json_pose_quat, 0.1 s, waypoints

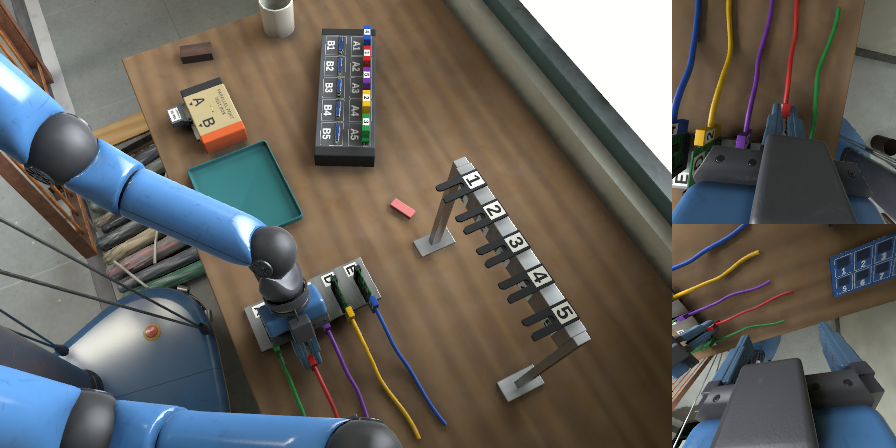R 485 -387 181, 0 0 -100, 0 -100 0, 94. L 468 -186 40, 7 -49 -87, -99 -15 0, 9. Base. Camera 454 -420 966, 12 44 -89, 96 -29 -1
{"right": {"position": [0.485, -0.387, 0.181], "rotation": [0.000, 1.000, 0.000, 0.000], "gripper": 0.094}, "left": {"position": [0.468, -0.186, 0.040], "rotation": [0.170, 0.734, -0.629, 0.195], "gripper": 0.009}, "base": [0.000, 0.000, 0.000]}

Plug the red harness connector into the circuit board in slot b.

{"left": {"position": [0.466, -0.166, 0.040], "gripper": 0.000}}
